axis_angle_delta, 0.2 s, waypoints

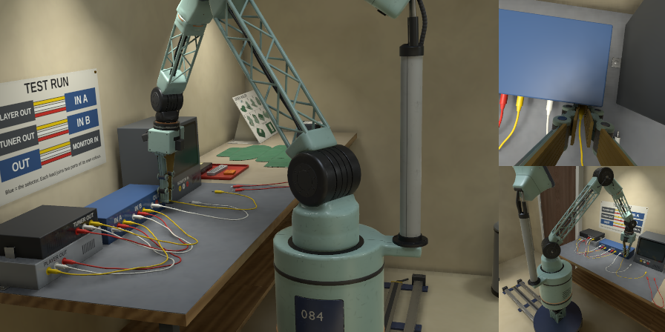R -346 -638 859, -1 -10 -99, -100 2 0, 11. Base. Camera 1545 311 1434, -92 -31 -23, -31 95 -5

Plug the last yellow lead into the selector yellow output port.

position: 0.0 0.2 0.1; rotation: 0.99 -0.09 -0.07 0.2; gripper: 2.2
base: 0.0 0.0 0.0
